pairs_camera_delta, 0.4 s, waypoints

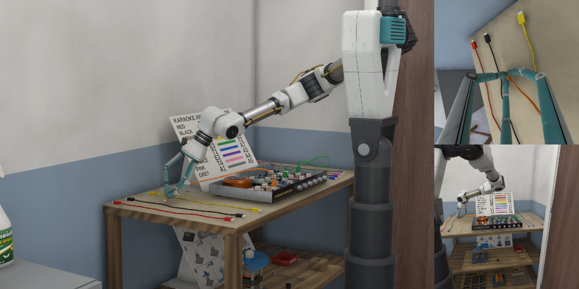R -162 165 2132, -53 84 7, 84 52 16, 5, tips 0 -4 197, 10 4 199, -11 4 199. Base. Camera 1345, 0 -99 -15

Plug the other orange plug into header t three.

position x=+0 y=+2 z=+0 rotation rx=-0.2 ry=+0.2 rz=-0.1 grip=+3 thumb thumb_x=+0 thumb_y=-3 thumb_z=+0 index index_x=+2 index_y=+1 index_z=+1 middle middle_x=-1 middle_y=+1 middle_z=+0 | base forward=+0 left=+0 turn_left=+0.0
